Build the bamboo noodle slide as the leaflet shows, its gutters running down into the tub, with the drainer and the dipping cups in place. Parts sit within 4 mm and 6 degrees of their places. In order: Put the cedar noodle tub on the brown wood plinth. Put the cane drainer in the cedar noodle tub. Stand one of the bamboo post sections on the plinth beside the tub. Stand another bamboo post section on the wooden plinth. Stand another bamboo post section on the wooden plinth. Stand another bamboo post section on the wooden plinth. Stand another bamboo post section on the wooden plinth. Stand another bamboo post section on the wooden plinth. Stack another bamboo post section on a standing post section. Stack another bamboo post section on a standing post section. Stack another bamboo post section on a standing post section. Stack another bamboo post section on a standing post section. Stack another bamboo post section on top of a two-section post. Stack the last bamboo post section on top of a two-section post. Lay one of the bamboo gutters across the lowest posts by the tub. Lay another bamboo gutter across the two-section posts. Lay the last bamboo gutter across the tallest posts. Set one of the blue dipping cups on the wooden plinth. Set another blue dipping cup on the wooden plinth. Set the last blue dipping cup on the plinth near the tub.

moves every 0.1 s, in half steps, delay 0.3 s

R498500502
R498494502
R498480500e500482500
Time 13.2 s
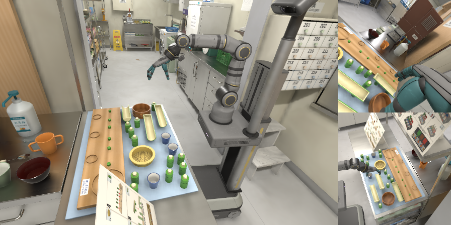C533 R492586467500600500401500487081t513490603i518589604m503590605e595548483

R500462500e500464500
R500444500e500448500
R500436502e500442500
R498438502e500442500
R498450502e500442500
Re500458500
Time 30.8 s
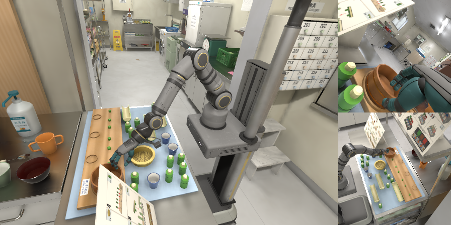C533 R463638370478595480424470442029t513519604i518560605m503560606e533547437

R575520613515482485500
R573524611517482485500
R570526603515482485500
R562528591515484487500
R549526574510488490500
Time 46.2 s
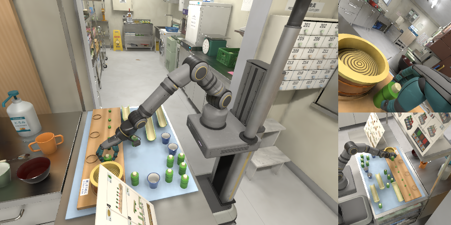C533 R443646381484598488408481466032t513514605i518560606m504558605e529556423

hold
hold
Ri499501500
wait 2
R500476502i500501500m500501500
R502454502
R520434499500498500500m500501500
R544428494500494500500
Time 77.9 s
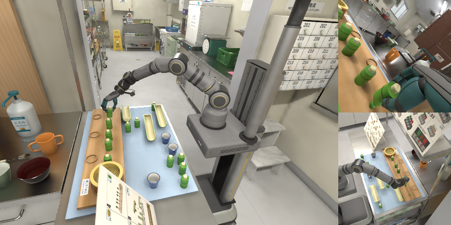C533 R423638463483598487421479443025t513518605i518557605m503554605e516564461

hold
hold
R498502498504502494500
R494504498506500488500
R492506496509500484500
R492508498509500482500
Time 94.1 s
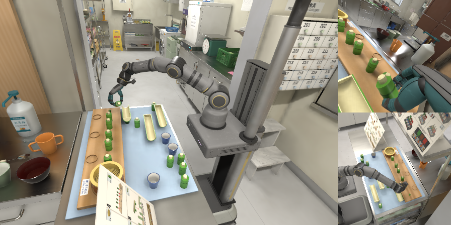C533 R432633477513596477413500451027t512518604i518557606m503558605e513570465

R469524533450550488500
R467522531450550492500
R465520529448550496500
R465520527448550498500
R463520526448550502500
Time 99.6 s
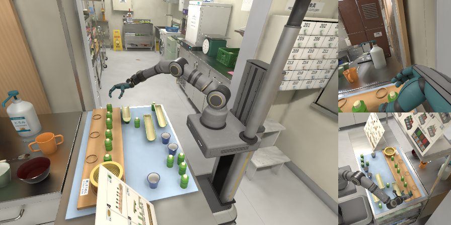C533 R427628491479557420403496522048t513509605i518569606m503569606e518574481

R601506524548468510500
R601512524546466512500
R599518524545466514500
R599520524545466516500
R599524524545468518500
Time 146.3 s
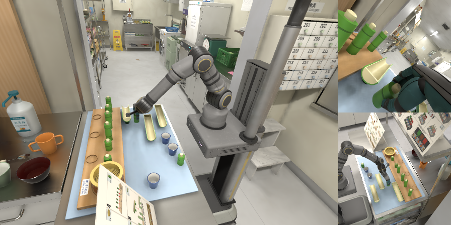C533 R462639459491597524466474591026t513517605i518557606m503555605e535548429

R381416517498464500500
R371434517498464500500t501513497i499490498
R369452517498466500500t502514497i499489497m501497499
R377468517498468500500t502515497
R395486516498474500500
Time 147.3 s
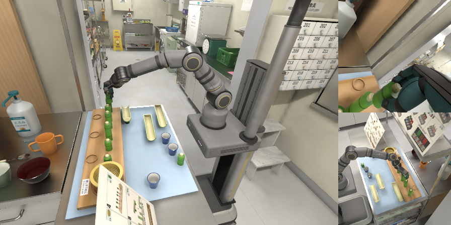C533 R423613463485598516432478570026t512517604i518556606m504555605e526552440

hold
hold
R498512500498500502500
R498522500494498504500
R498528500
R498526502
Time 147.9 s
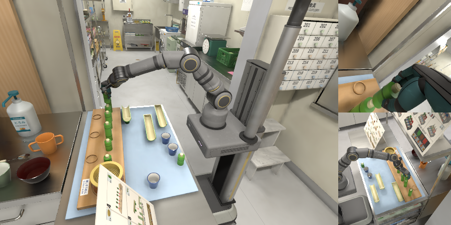C533 R422614463485598515431478569026t512517604i518556606m504555605e525553440

R500522502
R500522500t503515497
R500520500
R500516500
R500510500
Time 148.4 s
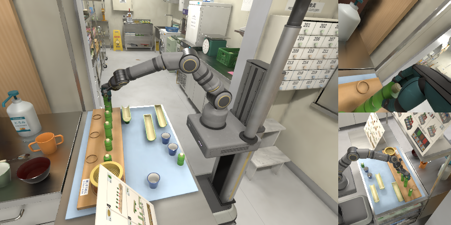C533 R422618463483598513431479569026t512517604i518556606m504555605e524554440

hold
hold
hold
Rt501508499i499494499m500498500
Rt500499500i500499500m500499500
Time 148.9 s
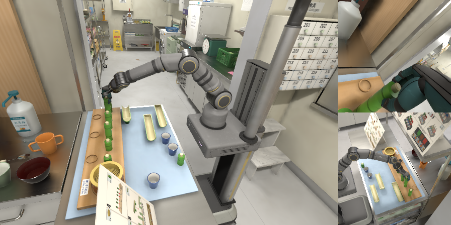C533 R422621463483598513431479569026t513517605i518557606m504555605e524554440

Ri500501500m500501500
R498500502t500498500i500501500m500502500
Rt500498500i500502500m500503500
Rt500497500i500503500m500503500
Rt500493500i500510499m500510500
Ri500510499m500511500
Rt500497500
Ri499502500
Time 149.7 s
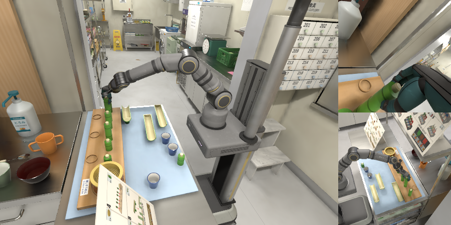C533 R422621463483598513431479569033t513514605i518560606m504558605e524554440

hold
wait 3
R502478500t500499500i500501500m500501500
R504454498
R516432489
R535426477500502498500
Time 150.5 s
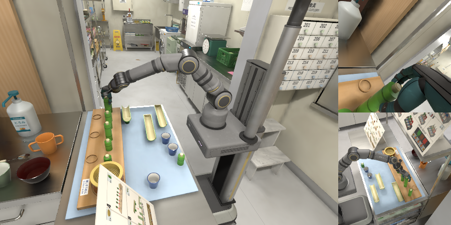C533 R422621463483598513431479569047t513510605i517568605m504569605e524554440

R566444455500506500500
R595470434500512500500
R615498421502518500500
R624514415502522498500e571462483
R624526415502526498500
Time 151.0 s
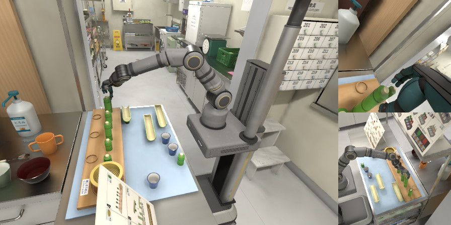C533 R426610460483598513432479570048t513509605i517569605m504569605e529549440

R624532415502528498500
R624534415502528500500
R624538413502528500500
R624538415504528500500
R624540413504530498500
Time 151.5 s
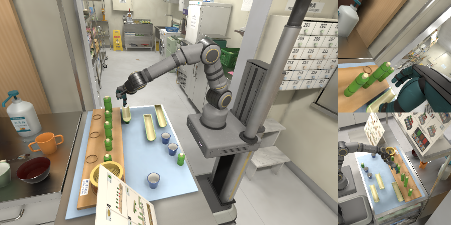C533 R449612444485598516442478579048t513509605i517569605m504569605e543541436

R624542415504530498500
R624544415502530498500
R624546415502530498500
R622546415502530498500
R622546415502530498500
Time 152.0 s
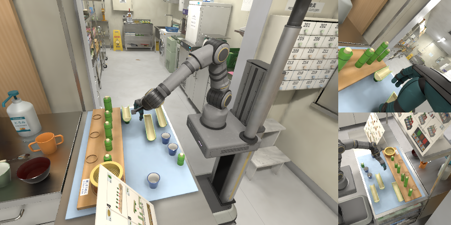C533 R473619427487597520458476588048t513509605i517569605m504569605e549540432

R622546415502528498500
R622548417502528498500
R621548419502528496500
R613548423502528496500
R603546428502526496500
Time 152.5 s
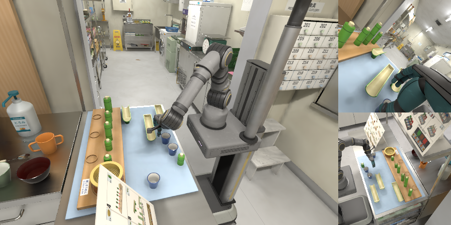C533 R496628410492597523475475594048t513509605i517569605m504569605e551543423

R584542441502522498500
R566536455500516498500
R541524472
R523512487498506498500
hold
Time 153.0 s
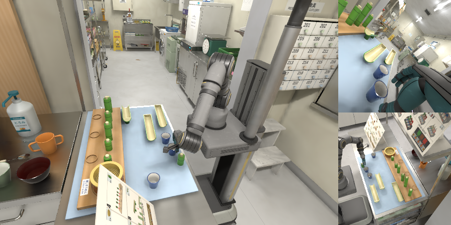C533 R519638395497597526493474596048t513509605i517569605m504569605e552550411

R502502500500502500500
hold
hold
R500508502
R500520502
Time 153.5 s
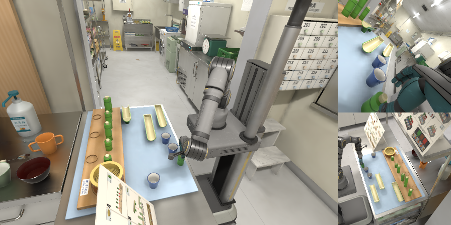C533 R523640392499597526496474597048t513509605i517569605m504569605e552551410

R500534502500500498500
R500542502t500503500i500497500m500497500
R500542504t500505500i500495500m500495500
R500538502t500505500m500495500
R498528502t500505500i500495500m500495500
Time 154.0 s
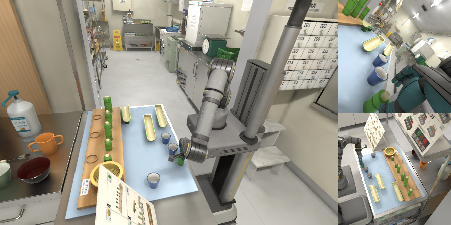C533 R523643392498597526496474596048t513509605i517569605m504569605e551553408

R498518502t500504500i500495500m500495500
R498510502t500504500i500495500m500495500
Rt500504500i500494500m500495500
Rt500499500i500494500m500495500
Ri500499500m500495500
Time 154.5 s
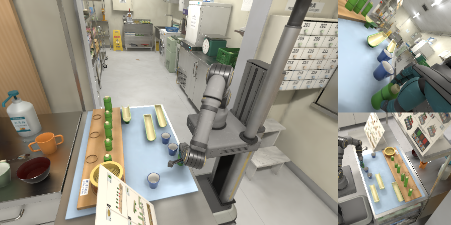C533 R524650392499596526496474596035t513515605i517562605m504563605e550556405

Rm500494500
Rm500497500
R500496502t500507499i500495499m500499499
R500478502t500509499i500493499
R498456504i500494499
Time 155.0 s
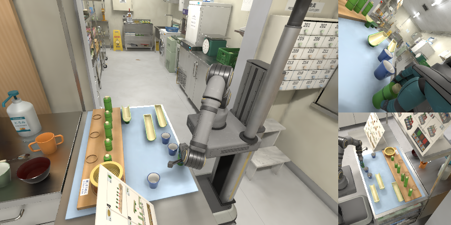C533 R523650392499596526496474596030t513515605i517558606m504556606e550556405

R488430511t500508499m500498499
R473416523t501509498i500494498
R448416546500498500500t501510498i500493498m500497499
R423426567500494500500t501511498i500492498m500496499
R406440584500490500500
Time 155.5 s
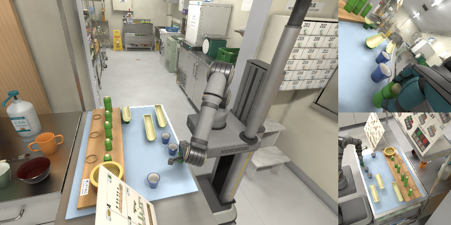C533 R523645392499597526496474596027t512516605i518557606m504556605e551553407

R396452594500486500500
R392460598500484500500t502512498i499492498
R390464600500482500500t502514497i499491498
R390466600500482500500t502515497i499490498m500496499
R390470600500480500500i499490497
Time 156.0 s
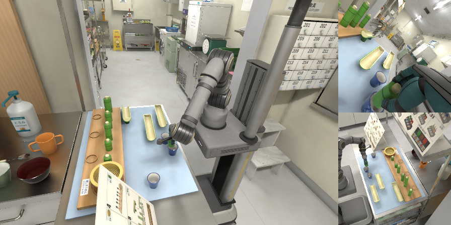C533 R509631404498597525492475596026t512517604i518556605m504554605e551545418

R388472599498480502500
R388474601498480502500
R388474601498480502500
R388476601500480500500
R388476601500480500500
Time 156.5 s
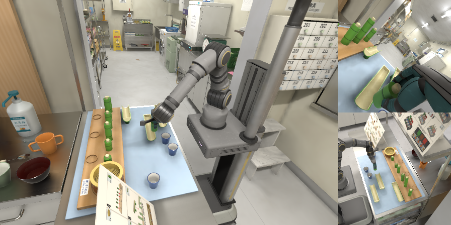C533 R488625423496597524480475595026t513517604i517556605m503554605e549542427

R388478599500480500500
R388478601498480502500
R386480601498480502500
R386480601498480502500
R386482601500480502500
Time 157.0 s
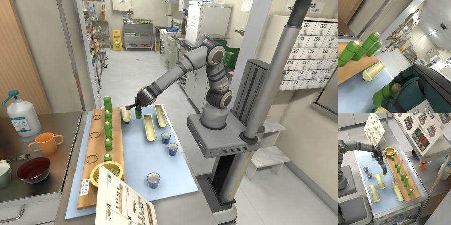C533 R467620442493597523468476592026t513517604i517556605m503554605e544542432

R386482599500480502500
R386482601500480502500
R386484601498480502500
R386486599498480502500
R392488594498482502500
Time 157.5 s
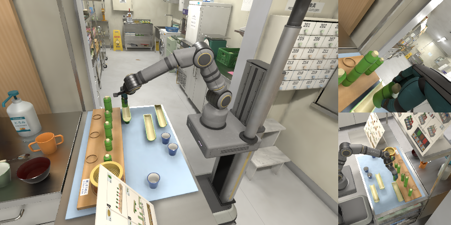C533 R445617462491597521457477587026t513517604i517556605m503554605e535546436

R400490584500482502500
R419494571500486502500
R436500555500488502500
R458502536
hold
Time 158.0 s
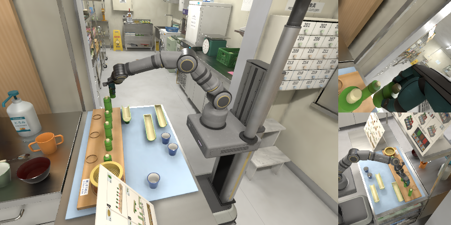C533 R424614480489598519446478582026t513517604i517556605m503554605e522556444

Rt500515497m500497499
hold
hold
hold
R498510500494498500500
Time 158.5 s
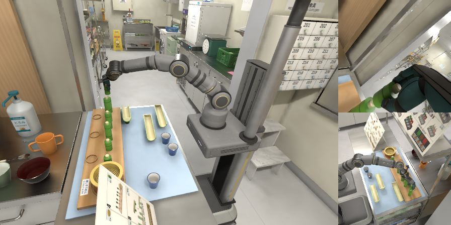C533 R416614488487598518442478579026t513517604i517556605m503554605e516562450

R498520500488498498500
R498526500
R498526500
R498524500
R500522500
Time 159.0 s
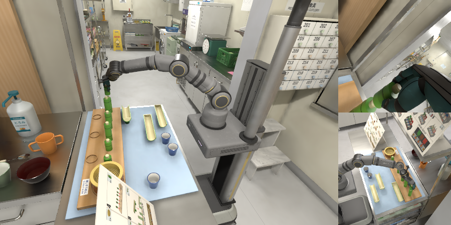C533 R415615488487598516442480579025t512517604i517556605m503554605e516563450

R500520500
R500516500
hold
hold
hold
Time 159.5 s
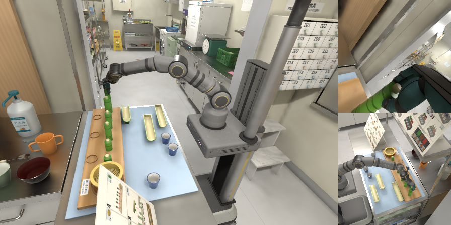C533 R415620488488598513442482579025t512517604i517556605m503554605e515564451

R500492500
R500482500
R500472500
R502470502
R500476502
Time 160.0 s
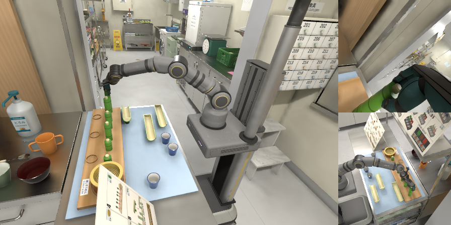C533 R415621487488598513442482579026t512517604i517556605m503554605e514564451

hold
R500494500
hold
hold
hold
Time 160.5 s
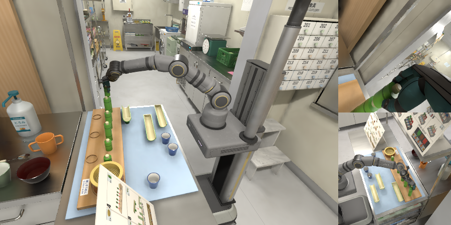C533 R415616488488598513442482579026t512517604i517556605m503554605e515563451

R500502500
R500504500
R500510500
R500514500t502515497
R500518500
R500520502
R500518502
R502516502
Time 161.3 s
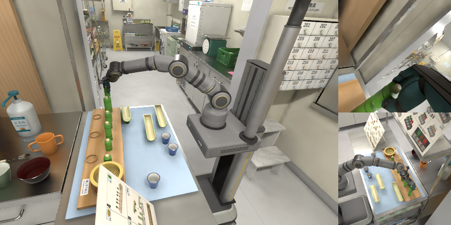C533 R415618488488598513442482579026t512517604i517556605m503554605e515564451

R502510500
hold
R500502500
hold
hold
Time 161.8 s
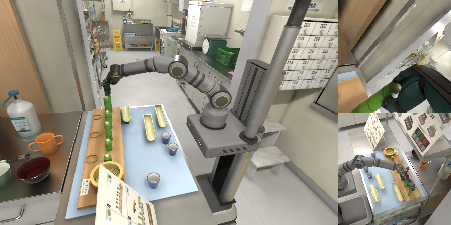C533 R415621488488598513442482579026t512517604i517556605m503554605e515564451

R500492500
R500482500
R500472500
R500470500
R500478500
hold
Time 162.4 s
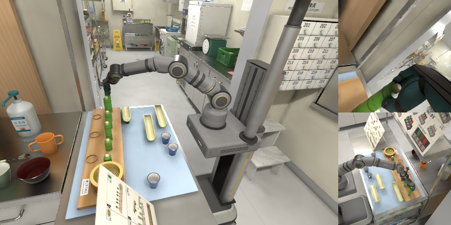C533 R415620488488598513442482579026t513517604i517556605m503554605e515564451

hold
R500496502
hold
hold
R500500500
